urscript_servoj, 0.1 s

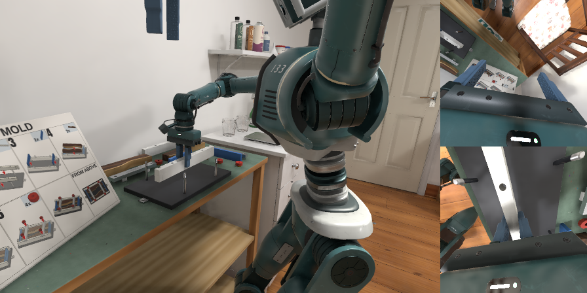R joints 80 55 -94 121 -101 82 4, 377 -204 922, 0 1 -100, 89 -45 0, 20. L joints -11 136 47 101 -38 103 -139, 332 251 1308, 0 0 -100, 0 100 0, 110. Torso joints 432. Base. Camera 223 721 1262, 3 -96 -28, -100 -4 4
servoj([1.4003, 0.9578, -1.6417, 2.1106, -1.7652, 1.4308, 0.0662]) # right
rq_move(209) # right
servoj([-0.1880, 2.3753, 0.8131, 1.7603, -0.6687, 1.7992, -2.4180]) # left
rq_move(0) # left
set_torso([0.432])
set_base([0.000, 0.000, 0.0000])

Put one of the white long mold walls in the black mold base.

servoj([1.5110, 0.9178, -1.6106, 2.2035, -1.6476, 1.5160, 0.1983]) # right
rq_move(255) # right
servoj([-0.1873, 2.3762, 0.8137, 1.7565, -0.6679, 1.8022, -2.4195]) # left
set_torso([0.430])
set_base([0.000, 0.000, -0.0004])
